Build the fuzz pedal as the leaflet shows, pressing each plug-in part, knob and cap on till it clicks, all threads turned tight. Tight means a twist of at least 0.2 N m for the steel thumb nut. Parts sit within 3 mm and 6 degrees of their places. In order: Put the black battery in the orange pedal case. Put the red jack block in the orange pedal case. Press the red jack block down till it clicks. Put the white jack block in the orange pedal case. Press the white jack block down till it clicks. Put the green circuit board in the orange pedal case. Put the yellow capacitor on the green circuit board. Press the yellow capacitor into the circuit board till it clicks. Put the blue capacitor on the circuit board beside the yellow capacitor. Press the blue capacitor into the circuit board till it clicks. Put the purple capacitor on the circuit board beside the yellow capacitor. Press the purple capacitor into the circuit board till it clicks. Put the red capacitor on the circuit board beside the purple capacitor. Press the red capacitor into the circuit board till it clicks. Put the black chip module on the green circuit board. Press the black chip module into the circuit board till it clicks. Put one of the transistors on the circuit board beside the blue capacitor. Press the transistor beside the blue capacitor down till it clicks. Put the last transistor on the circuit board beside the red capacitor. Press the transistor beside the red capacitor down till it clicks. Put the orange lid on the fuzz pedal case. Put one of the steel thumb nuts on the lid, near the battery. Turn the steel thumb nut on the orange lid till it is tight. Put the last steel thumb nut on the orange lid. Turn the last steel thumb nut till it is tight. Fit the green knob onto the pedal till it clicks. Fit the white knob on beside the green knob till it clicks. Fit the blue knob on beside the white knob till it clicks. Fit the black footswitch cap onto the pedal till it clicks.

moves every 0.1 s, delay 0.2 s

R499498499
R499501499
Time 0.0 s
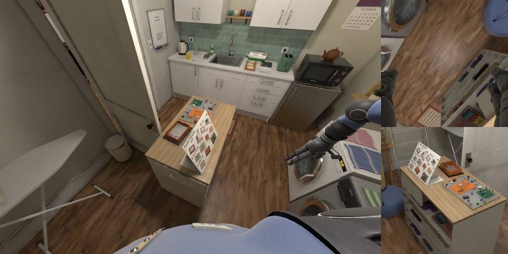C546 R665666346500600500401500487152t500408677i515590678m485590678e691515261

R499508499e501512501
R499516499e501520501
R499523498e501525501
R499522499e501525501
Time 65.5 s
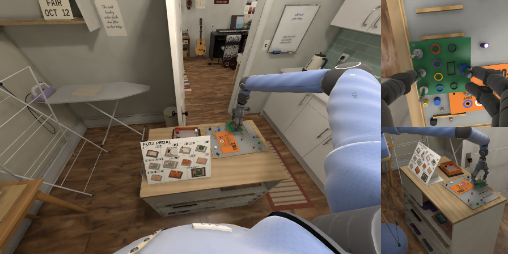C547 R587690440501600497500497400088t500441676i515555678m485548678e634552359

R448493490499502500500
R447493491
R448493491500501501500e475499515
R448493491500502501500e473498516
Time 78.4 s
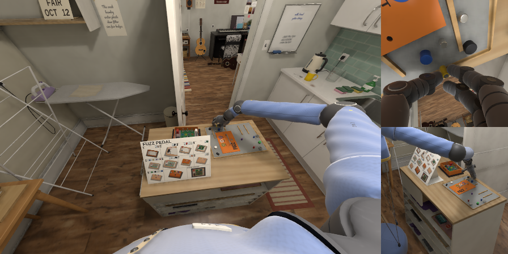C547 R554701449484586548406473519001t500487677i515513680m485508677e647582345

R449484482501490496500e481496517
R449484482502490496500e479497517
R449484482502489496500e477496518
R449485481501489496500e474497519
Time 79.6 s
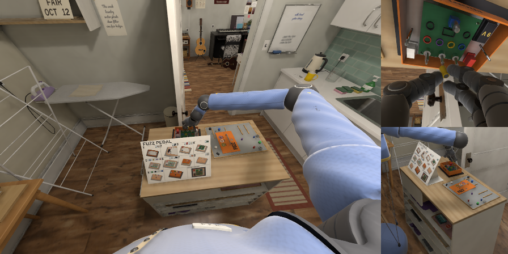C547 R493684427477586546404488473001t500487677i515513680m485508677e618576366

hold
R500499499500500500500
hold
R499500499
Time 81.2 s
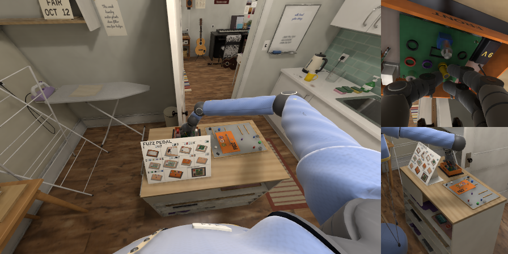C547 R489702426476590537405485473001t500487677i515513679m485508677e610585368

R500501499496500504500
R502502501493500508500
R502501502493500509500
R502500501494500508500t500503499i500494498
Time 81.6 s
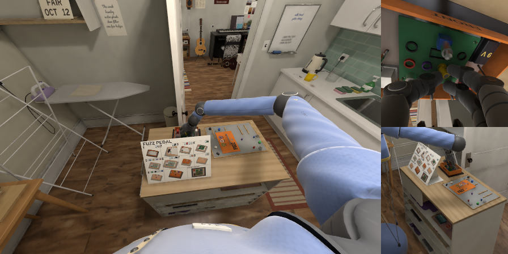C547 R489702426471590532406478475001t500487677i515513679m485508677e613586366

R500499500t500501499i500498499
R498498499499500502500t500499500i500501500m500501500
R497497499t500498500i500502500m500503500
R497496498t500497500i500503500m500504500
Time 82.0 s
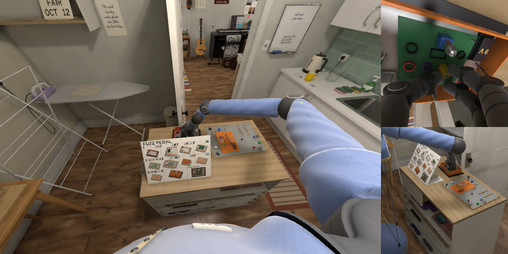C547 R489702427464589527408470476003t500486677i515514679m485508677e615588364

Rt500496500i500504500m500505500
Rt500496499i500503499m500505500
R499498499m500505501
Rt500499500i500500499
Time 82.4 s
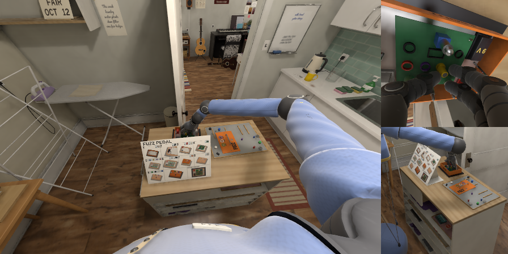C547 R489702426464589527408470476011t500481677i515518679m485513677e616588364

Rt500501500
R498494499
R498482499t500501500
R496475498497500497500e491483509
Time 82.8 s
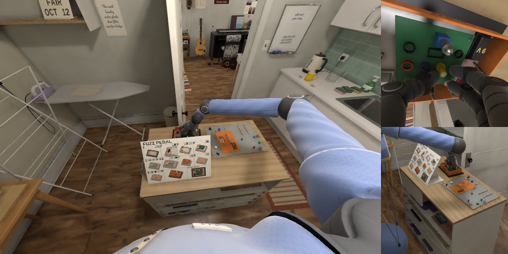C547 R489701426464589527408470476013t500481676i515518678m485516678e616587364

R493482498491500489500
R489492498486499482500
R488496499484500479500e424485529
R489498498485500480500e424490523
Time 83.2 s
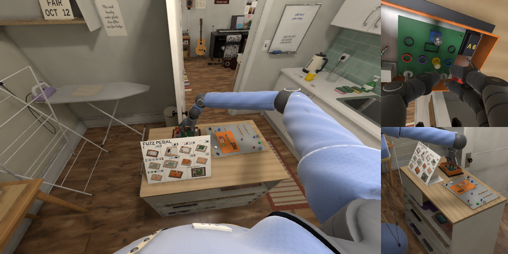C547 R486694426476596516405480478013t500481676i515518678m485516678e602579372

R491504497489500484500e435493516
R495507497493500489500e452494510
R498507497e472498505
R499503499
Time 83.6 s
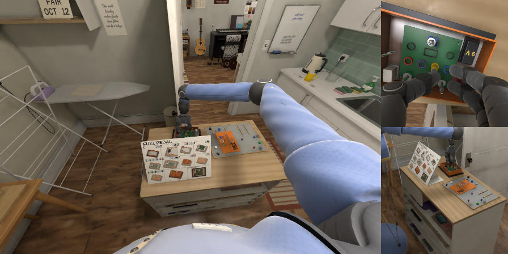C547 R485697424497600500402497480013t500481676i515518678m485516678e579575378

R500502498
R500501498
R500502499
R500504499
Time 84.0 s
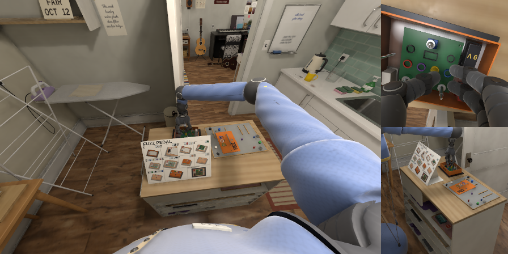C547 R484698424499600500402499480013t500481676i515518678m485516678e576575379

R500507499
R500510499
R500509499
Rt500496503
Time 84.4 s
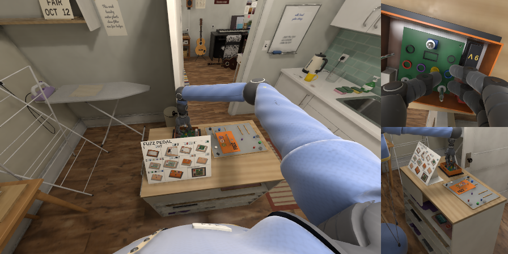C547 R484700425499600500402499480010t500484675i515518678m485516678e576576379

Rt500495504
Rt500494504
R500508498t500492504
R500509497t500491504
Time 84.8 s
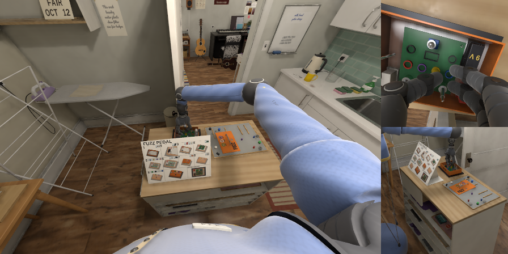C546 R485700426500600500402500480009t500486675i515518678m485516678e575577380

R501509496
Rt500490505
Rt500490505
Rt500489505
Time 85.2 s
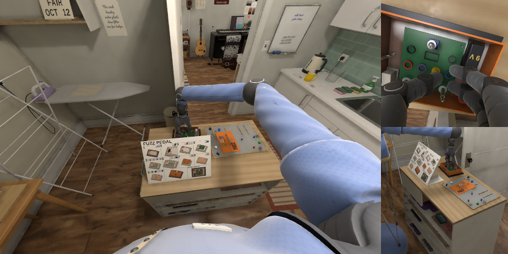C546 R485700425500600500402500480010t500485675i515518678m485516678e576577379

Rt500489505
R501508497t500489505
R500494498t500488505
R500477499t500486505i500501500m500503501e503483503
R509465499499498501500t500493501m500503500e512470503
R522463498499495500500t500504497e520461501
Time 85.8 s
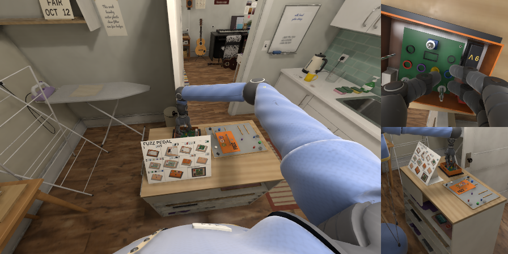C547 R485697424500600500402500480019t500475680i515518678m485516678e577573379

R538478496499491500500t500508497m500501500e529470498
R549493497499489500500t500507497e538484493
R554504498499488500500e541494490
R554504499499488500500
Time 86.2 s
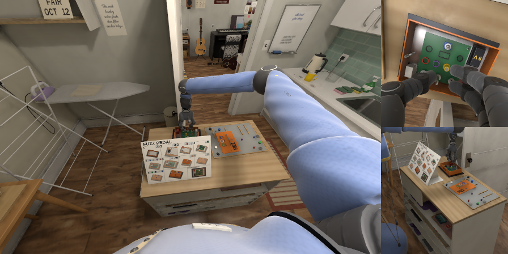C547 R497686424500600499405499470019t500477678i515519678m485519678e590560378

R553504498499487500500
R553503498499487500500
R553503498500488499500
R553504498500488499500e533494486
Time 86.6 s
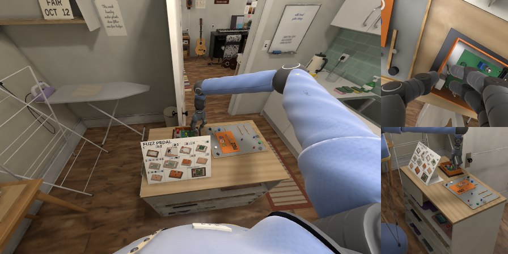C547 R520689424499600498412498453017t500480677i515519678m485519678e608559372

R552504497499488500500
R553503497499488500500
R554503498499488500500
R554503499499488499500
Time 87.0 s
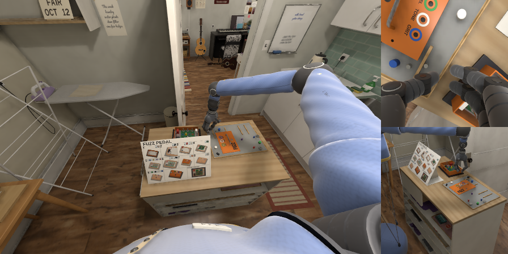C547 R544691424500600497422498437017t500480677i515519678m485519678e623556366

R553503498500488499500
R553503498500488500500
R553504497499488500500
R552504498499487500500
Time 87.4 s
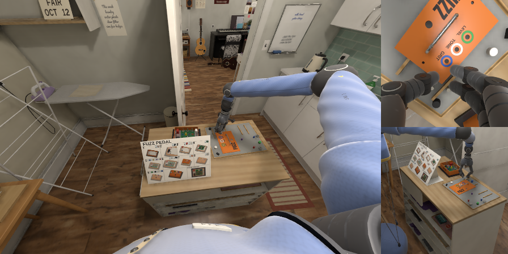C547 R567693424501600497435498424017t500480677i515519678m485519678e637555357

R552504498500487500500
R553503498500488499500
R553503497500488499500e517498487
R552503498499488500500e514497487
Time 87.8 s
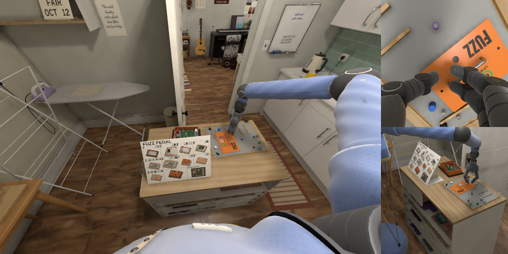C547 R590695423501600496451497413017t500480677i515519678m485519678e647554349

R553503498499488500500e515499487
R552503498500488500500e514501488
R550502498500489500500
R545501498500490500500
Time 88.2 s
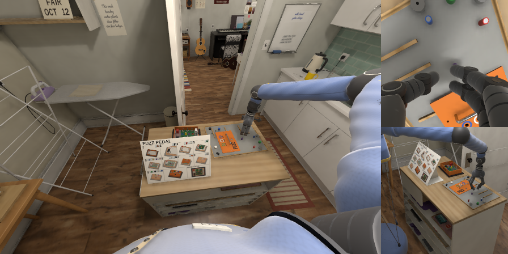C547 R611695423501600495466495406017t500480677i515519678m485519678e652551345

R533503497500492499500
R522499499500495499500
R510499499
hold
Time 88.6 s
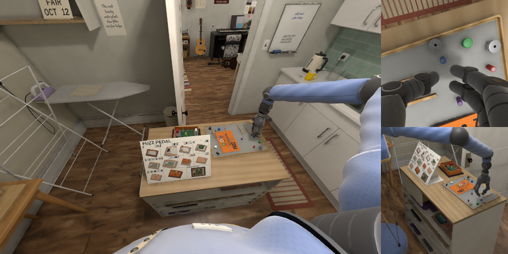C547 R631698423502600494481495402017t500480677i515519678m485519678e658551339

hold
hold
hold
R500498499500499500500
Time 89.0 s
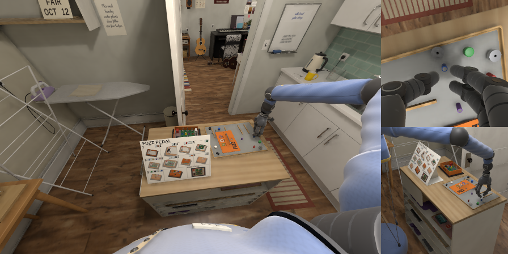C547 R633698423502600494482495402017t500480677i515519678m485519678e658551339

R499502499
R498512499
R498519498
R499518498
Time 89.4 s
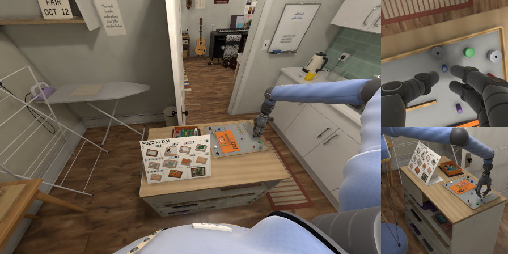C547 R633699423502600494483495402017t500480677i515519678m485519678e658552339

R499512499
R499505499
hold
hold
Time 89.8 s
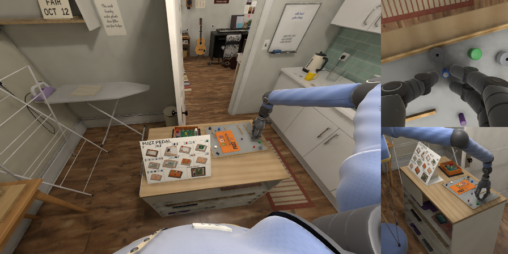C547 R633707423502600494483494402017t500480677i515519678m485519678e656556341

Rt500505500i500494500m500495500
hold
R499498499t500505500i500494500m500495500
Rt500505500i500494500m500495500
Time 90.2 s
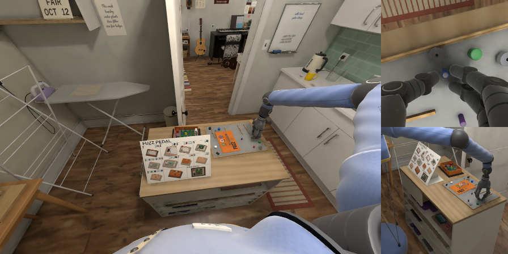C547 R633707423502600494483495402010t500483677i515515679m485516678e656556341

Rt500499500i500499499m500495500
Rt500499500m500495500
Rm500494500
Rt500505498i500495499m500499499
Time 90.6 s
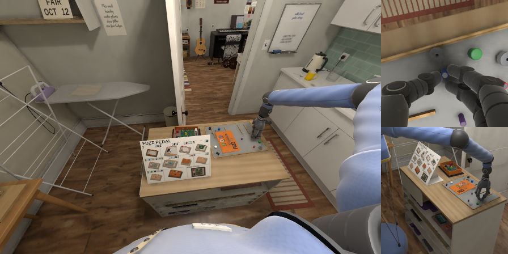C547 R633707423502600494483495402006t500483677i515513678m485511678e656556341

Rt500508497i500494498m500499498
Rt500507498i500494499
hold
Ri500493498
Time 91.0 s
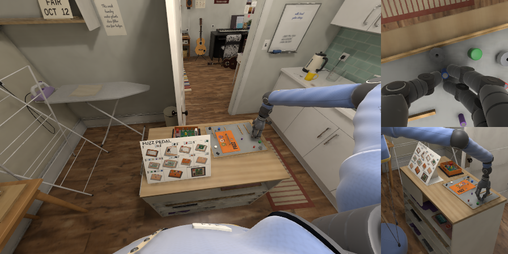C547 R633707423502600494483495402002t500486676i515513679m485508677e656556341

hold
hold
hold
R492485499
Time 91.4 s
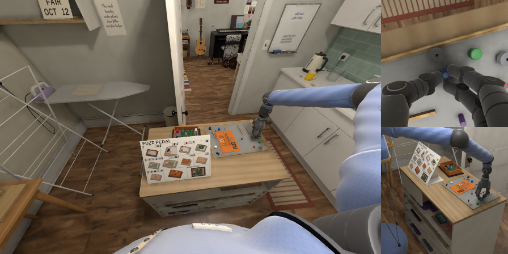C547 R633707423502600494483495402002t500486676i515513679m485508676e656556341

R483473499500499500500
R467475500499498499500
R454485500498497498500e479496521
R446492501498496498500e473497526
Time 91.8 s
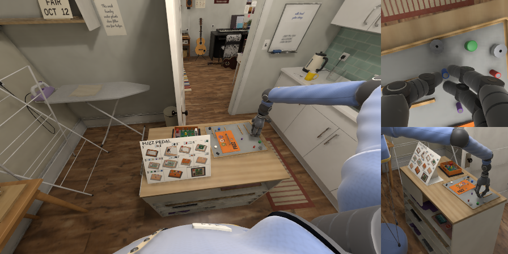C547 R628700423502600494484495401002t500486676i515513679m485508676e656554340

R446493502498496499500e473499525
R447493501498497499500e473502524
R448491500498497499500e471499524
R448491500498496499500
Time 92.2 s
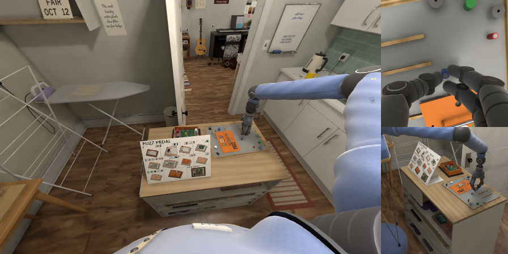C547 R603696424505600492489492401002t500486676i515513679m485508676e645551351

R447492501498496499500
R447493500498497499500
R446492501498497499500
R447492501498496499500e462501523
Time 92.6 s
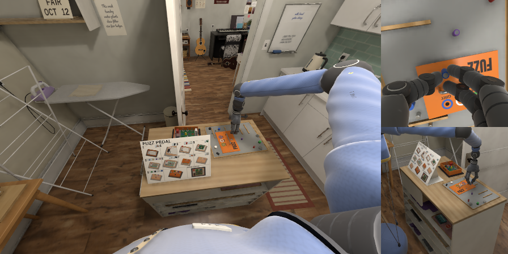C547 R583694424507599490494490401002t500486676i515513679m485508676e636550358

R447492501498496499500e461501523
R447492500499496499500e461501520
R447492500499496499500e460502519
R447491501498497499500e456502519
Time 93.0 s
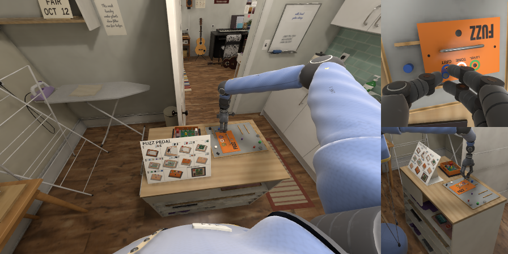C547 R561691424509599487499487401002t500486676i515513679m485508676e620550367

R448493500498497499500e454504517
R447492501498496499500e454504517
R447493500498496499500e452504515
R447494499498497499500e452506513
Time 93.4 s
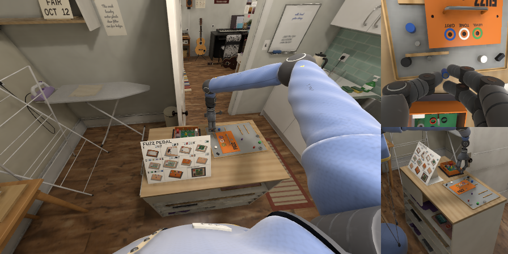C547 R535690425512598485505484401002t500486676i515513679m485508676e598551376

R447490502499497499500e450501512
R447493500498496499500
R447492500498496499500e441491509
R447493500499497499500e439491505
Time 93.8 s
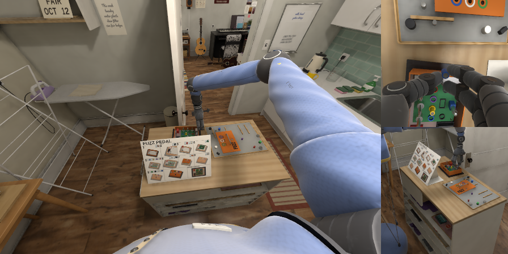C547 R516686425514598483510482402002t500486676i515513679m485508676e583550380

R447491501499497499500
R448493500498496499500
R451496501499496500500
R464507500499498500500
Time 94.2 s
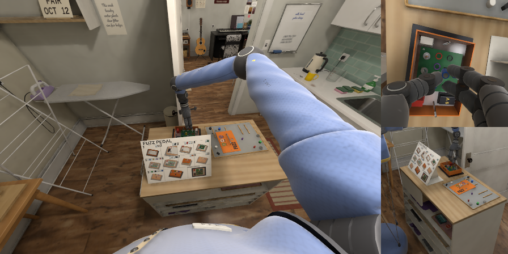C547 R490683426517597481515478404002t500486676i515513679m485508676e553547382

R479516499500499500500
R491513499
hold
hold
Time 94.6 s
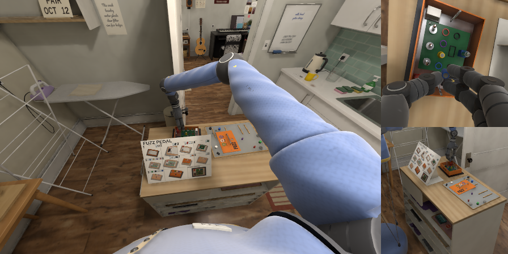C547 R480688426517596480517477404002t500486676i515513679m485508676e541553381

R500498499500500500500
hold
hold
R499507499500500499500
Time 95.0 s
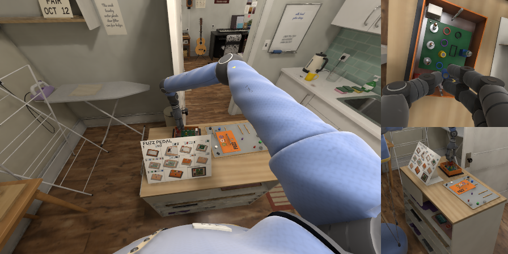C547 R480688426517596480517477404002t500486676i515513679m485508676e541553381

R500517499499500498500
R500521498498500498500
R500520498499500498500
R500518499499500498500
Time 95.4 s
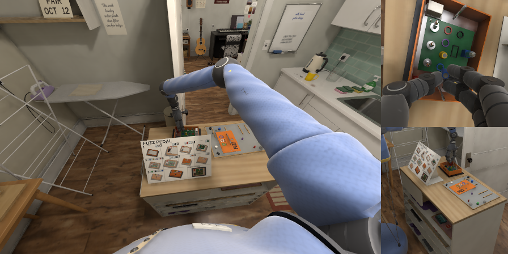C547 R480694426519596478517475405002t500486676i515513679m485508676e536558380

R500515498
R499510498t500503499i500492497
R499505499
R499502499
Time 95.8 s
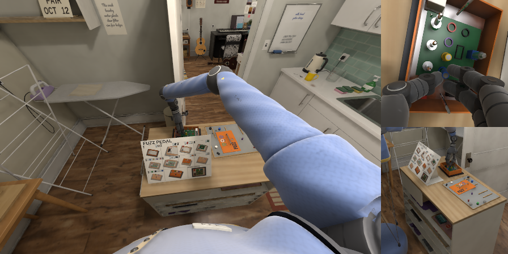C547 R481700426521595477516473405002t500486676i515513679m485508676e532563379

R499500500
R498499500
R499499499501500500500
R501499498505500503500t500503499i500493497
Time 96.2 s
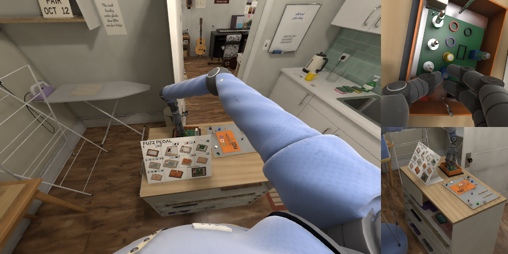C547 R480702426521595477516474405002t500486677i515513679m485508676e531565379

R502499497508500507500t500502500i500494498m500501501
R503498496509500508500
R502498496507500507500t500501499i500496498e534493503
R501498497504500504500t500501499i500498499m500499499
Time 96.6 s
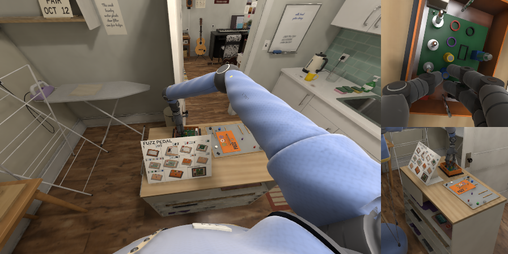C547 R480702426514598486518484403003t500486677i515513679m485509677e545561381

R499498498t500500499i500501500m500500499
Rt500498500i500502500m500502499
Rt500497500i500503500m500504500
Rt500496500i500504500m500504500
